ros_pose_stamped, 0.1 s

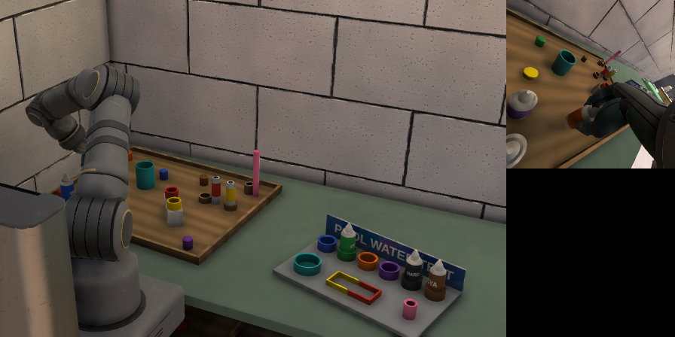R 440 277 952, 0 0 -100, 59 -80 0, 25, tips 13 21 104, 20 58 105, 6 58 105. Base. Camera -744 -634 1692, 82 36 -44, 41 -91 2
pose: {position: {x: 0.4402, y: 0.2766, z: 0.9523}, orientation: {x: -0.950, y: -0.313, z: -0.001, w: 0.001}}
gripper: {position: 0.0247}
thumb: {thumb_x: 0.0131, thumb_y: 0.0206, thumb_z: 0.1043}
index: {index_x: 0.0200, index_y: 0.0579, index_z: 0.1048}
middle: {middle_x: 0.0056, middle_y: 0.0578, middle_z: 0.1052}
base: {forward: 0.0000, left: 0.0000, turn_left: 0.000}

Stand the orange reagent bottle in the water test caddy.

pose: {position: {x: 0.4433, y: 0.2310, z: 0.9718}, orientation: {x: -0.953, y: -0.304, z: -0.001, w: 0.001}}
gripper: {position: 0.0097}
thumb: {thumb_x: 0.0132, thumb_y: 0.0300, thumb_z: 0.1014}
index: {index_x: 0.0194, index_y: 0.0539, index_z: 0.1039}
middle: {middle_x: 0.0055, middle_y: 0.0519, middle_z: 0.1033}
base: {forward: -0.0001, left: 0.0001, turn_left: 0.000}
